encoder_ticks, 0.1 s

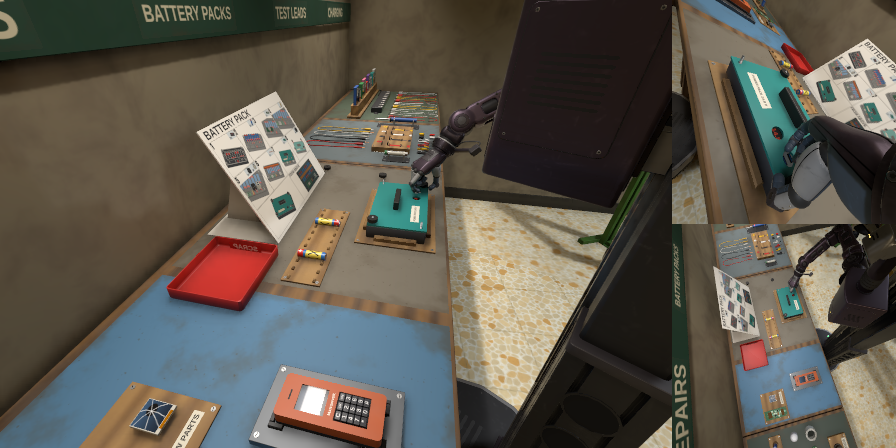R joints 50 78 -88 111 98 -29 -49, 356 -253 844, 0 0 -100, 43 90 0, 18, tips 12 17 91, 14 60 91, 5 36 63, -8 34 55, -18 33 50. Torso joints 715. Base. Camera -29 501 1266, 58 -60 -54, -72 -69 -1
2613,2936,1051,3311,3167,1721,1492,18,12,17,91,14,60,91,5,36,63,-8,34,55,-18,33,50,715,0,0,2048

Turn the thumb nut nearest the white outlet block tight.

2589,2965,1071,3269,3287,1708,1352,16,16,19,90,14,59,91,5,36,63,-8,34,55,-18,33,49,715,0,1,2049
